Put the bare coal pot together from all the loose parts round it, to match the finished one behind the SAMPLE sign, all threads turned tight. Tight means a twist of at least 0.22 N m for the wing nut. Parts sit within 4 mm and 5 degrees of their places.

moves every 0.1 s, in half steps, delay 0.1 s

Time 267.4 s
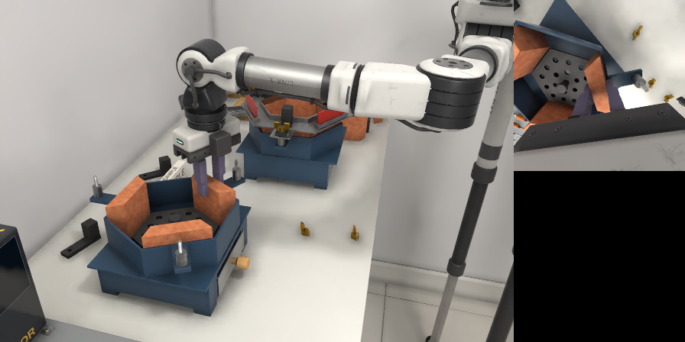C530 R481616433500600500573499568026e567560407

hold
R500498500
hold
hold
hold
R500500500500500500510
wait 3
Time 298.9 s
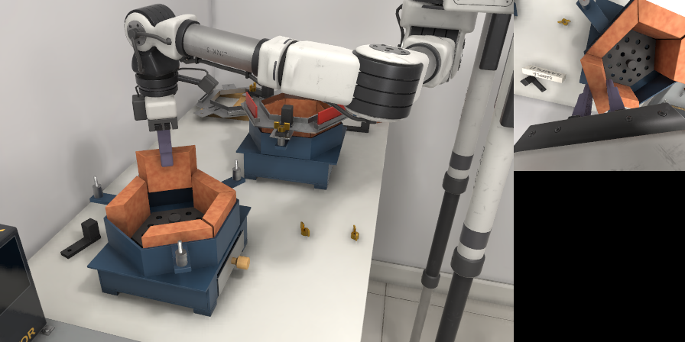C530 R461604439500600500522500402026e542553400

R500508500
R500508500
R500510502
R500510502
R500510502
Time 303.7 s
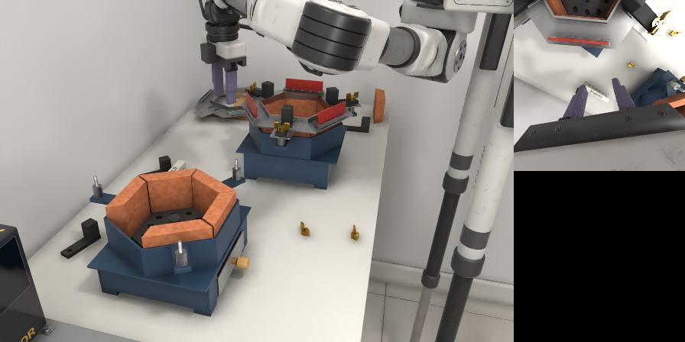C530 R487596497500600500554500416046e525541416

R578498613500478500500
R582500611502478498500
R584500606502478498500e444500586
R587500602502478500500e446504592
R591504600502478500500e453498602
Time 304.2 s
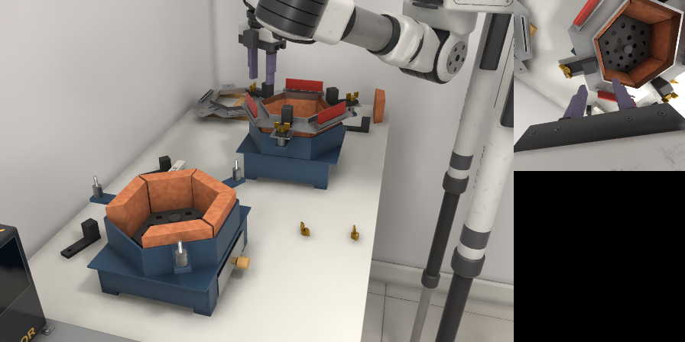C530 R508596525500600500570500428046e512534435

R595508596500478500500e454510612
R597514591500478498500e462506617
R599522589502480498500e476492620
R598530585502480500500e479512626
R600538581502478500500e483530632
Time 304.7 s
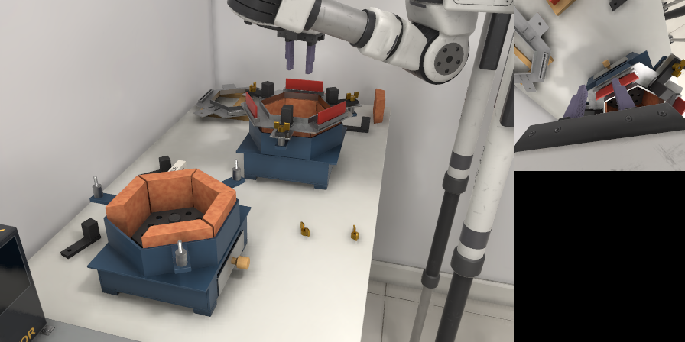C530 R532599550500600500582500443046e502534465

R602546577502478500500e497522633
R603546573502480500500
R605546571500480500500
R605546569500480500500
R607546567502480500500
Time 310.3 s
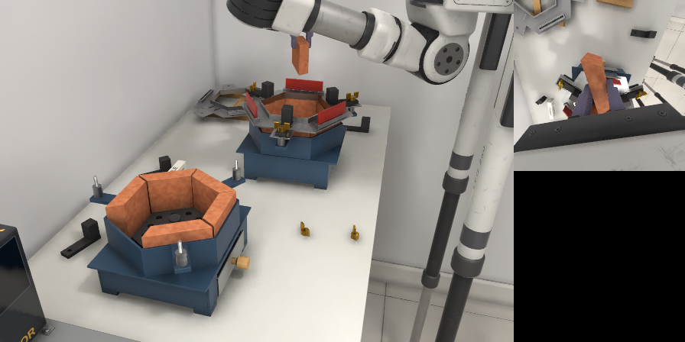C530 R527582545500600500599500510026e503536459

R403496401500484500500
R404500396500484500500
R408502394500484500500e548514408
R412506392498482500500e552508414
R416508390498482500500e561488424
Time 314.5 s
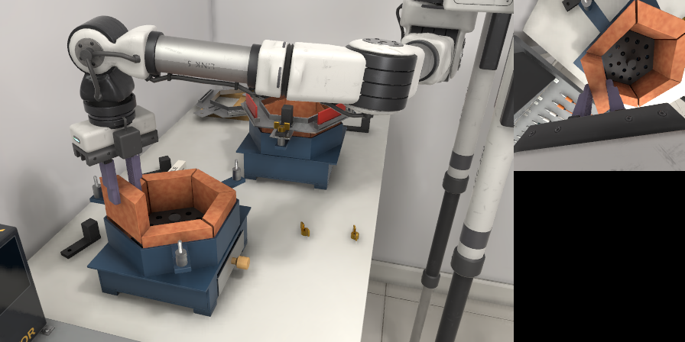C530 R451601405500600500573500568026e540551401

R500510500
R500508500
R500508500
R500510500
R500510500
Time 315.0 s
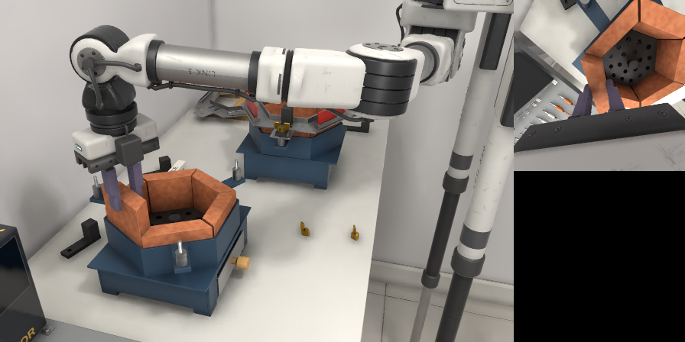C530 R451604405500600500573500568026e541553401

R498510500
R498510500
R500510500
R500508498
R500508498
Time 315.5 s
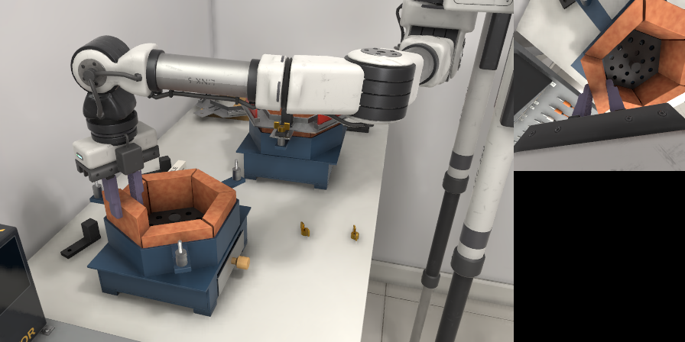C530 R451608405500600500573500568026e540554400

R500508498
R500510498
R500510498
R498510498
R498510500
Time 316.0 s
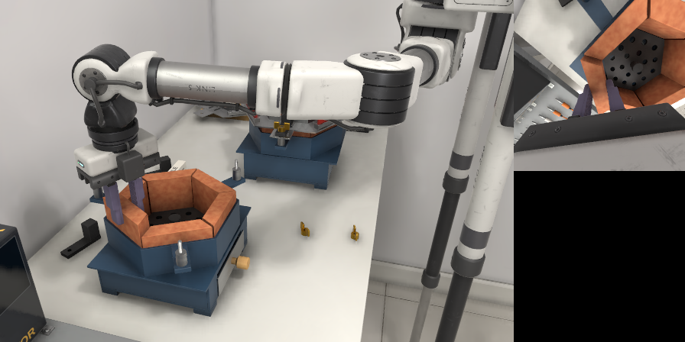C530 R451611404501600500573499568026e540556400

R498512500
R498512498
R500510498
R498510498
R498510498
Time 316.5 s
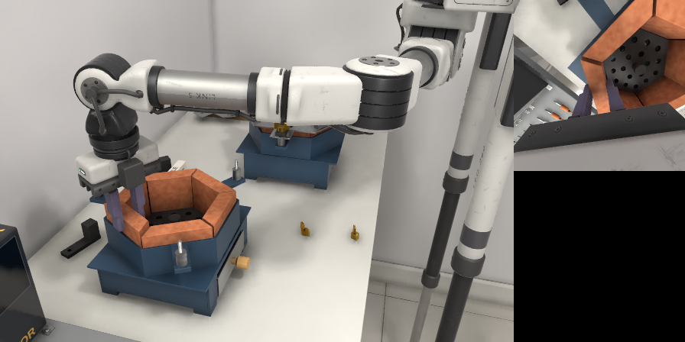C530 R451614405501600500573499568026e540557400

R498510498
R498510498
R498508498
hold
hold
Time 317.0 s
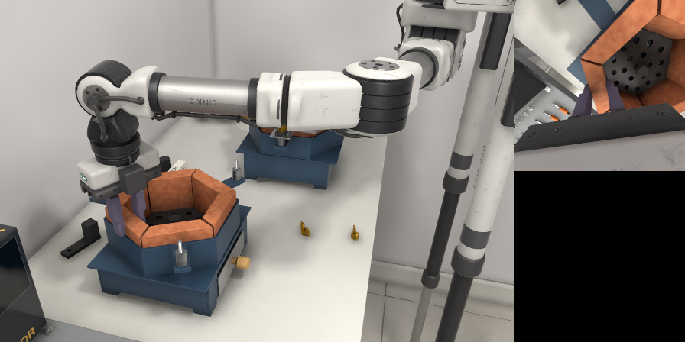C530 R451616405500600501573499568026e540558400

R500498500500500500500
hold
hold
hold
R500500500500500500510
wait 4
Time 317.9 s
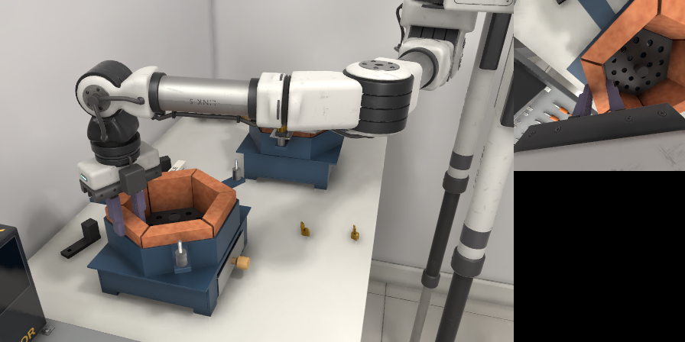C530 R451616405500600501573499568026e541558400

hold
R500494500
R498480498498500500500
R496458500500496500506
R493438509502488502500
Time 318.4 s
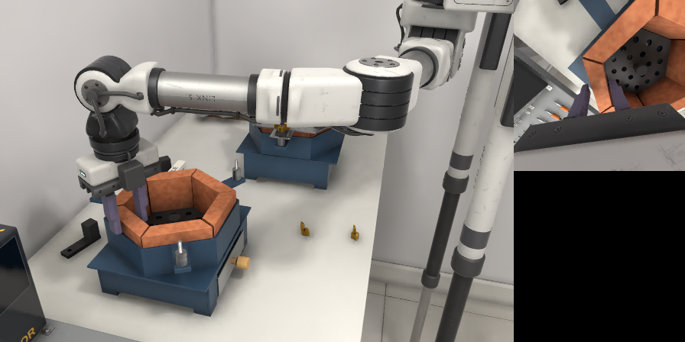C530 R450613404500600500573500568036e540557400

R487434521504478506500
R478452534507462510500
R471474544509450513500
R465492549509442517500
R463498551509438519500
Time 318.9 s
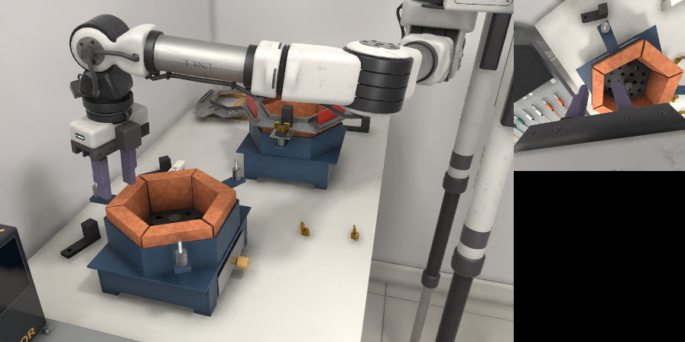C530 R445601412492600504548501587042e539552401

R463500551507436520500
R461500549505436520500
R461502547501436520500
R463500547499436520500
R463500547497438520500
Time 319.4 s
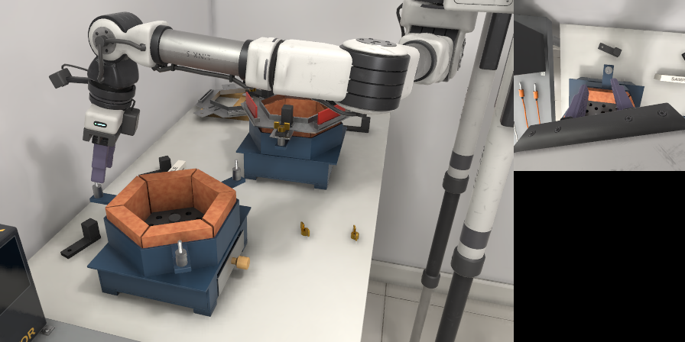C530 R435601425473596498492500600042e538551402

R465500547495438520500e468488524
R465502545493436519500
R467510542491438519500
R471526540489442517500
R476550534489448513500
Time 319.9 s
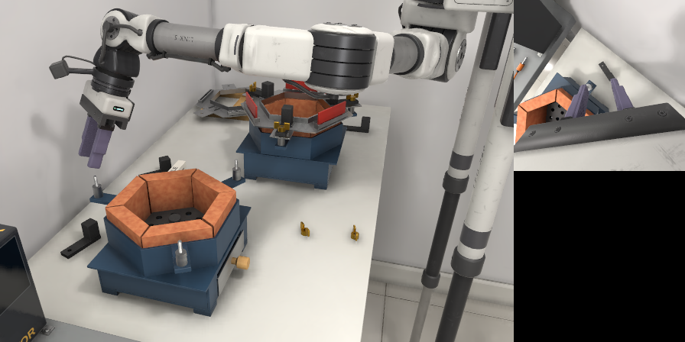C530 R426603437464590474441500580042e529548410

R480578525491458509500
R485600519492470507500
R491612513494480504500
R495606508498488502500
R498582504498494502500
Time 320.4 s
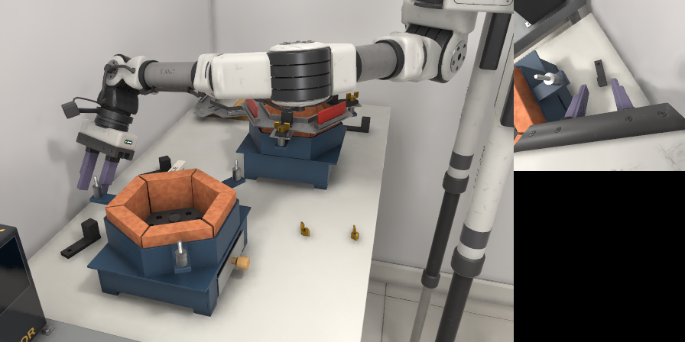C530 R422626442469585457419500559042e517556421

R500550500
R500522502
hold
hold
R498508496
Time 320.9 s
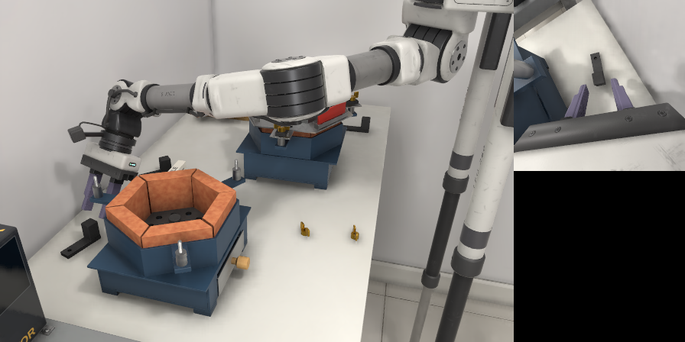C530 R422635443469585456418500558042e515563422

R495518490502500498500
R491528487
R489530485
R491526489
R493516490
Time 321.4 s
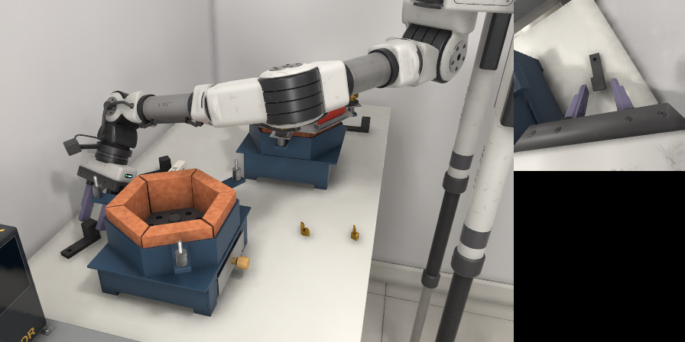C530 R421640441470585457418500558042e514566423

R498508494
hold
hold
R500500500500500500460
R500500500500500500460
R500500500500500500460
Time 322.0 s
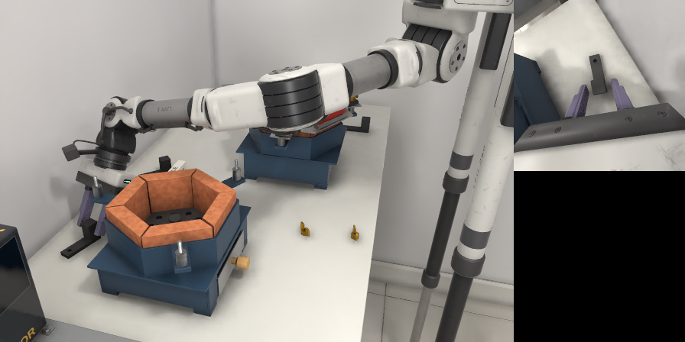C530 R420643439470585457418500558042e514567423

hold
R500500500500500500468
hold
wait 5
R500482502
R503464510
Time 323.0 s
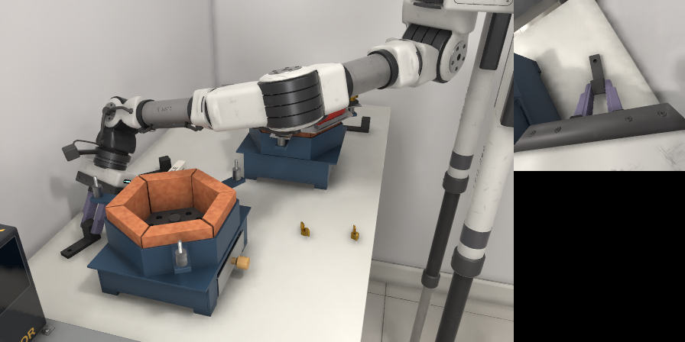C530 R420643439470585457418500558021e514567423

R512446529
R522442555
R534454584
R544472607
R549486621
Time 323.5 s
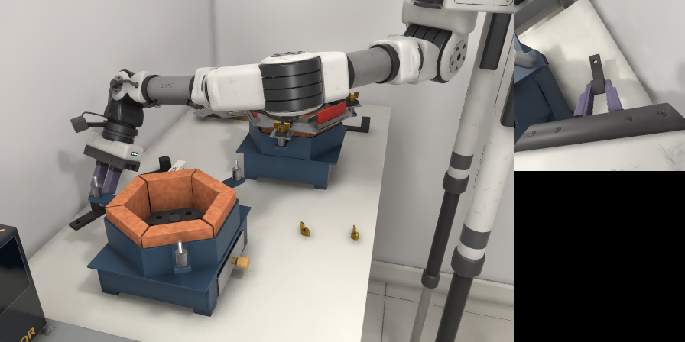C530 R424631450470585457418500558021e514561424

R551492627
R551494629
R551494627
R553494627
R553494627
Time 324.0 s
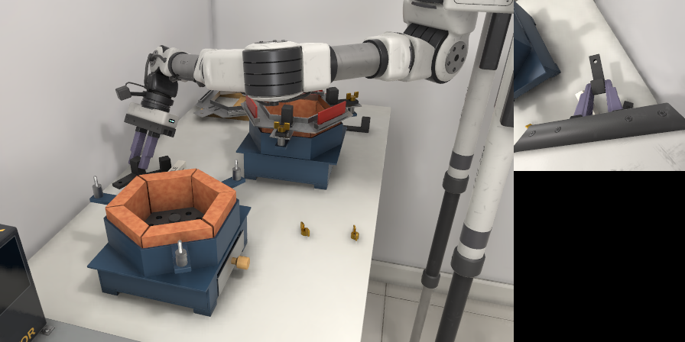C530 R438629482470585457418500558021e507560435

R553496627
R551500627
R551502627e473492594
R551506625e477490600
R551514623e481506606
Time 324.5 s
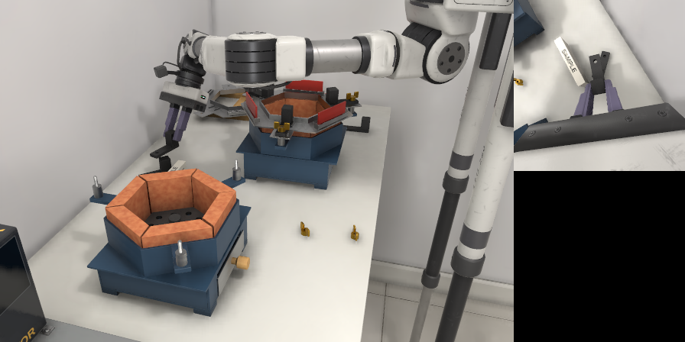C530 R450628512470585457418500558021e498560456

R550528619e487524605
R546540609e493532599
R539544596e500530590
R527538566e503528566
R517528539e503522540
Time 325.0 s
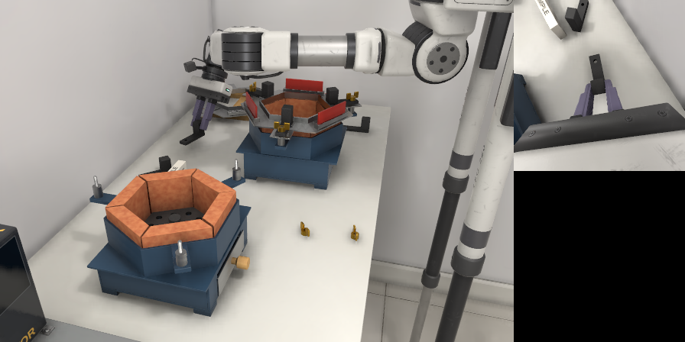C530 R464636544470585457418501558021e496565483

R507516516e501514518
Re500504506
hold
hold
hold
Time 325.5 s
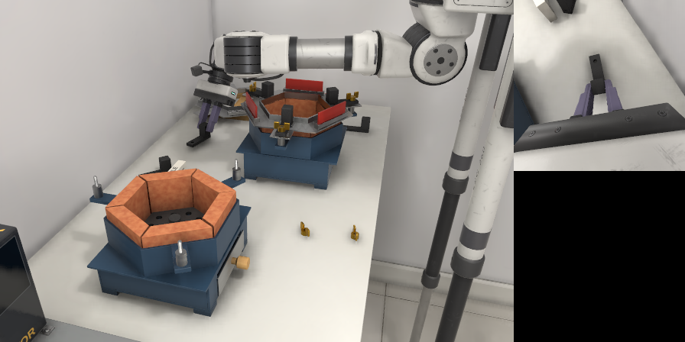C530 R466640549470585457418500558021e496569488

R500500498
R500502498
R500506498
R500508498
R500510500
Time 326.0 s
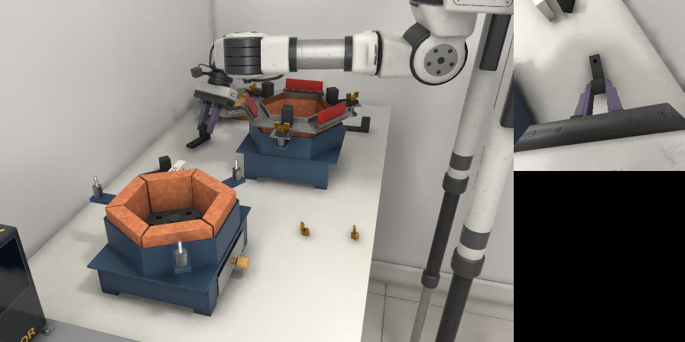C530 R466641549470585457418500558021e496569487

hold
hold
R500498500
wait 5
R500500500500500498513
hold
hold
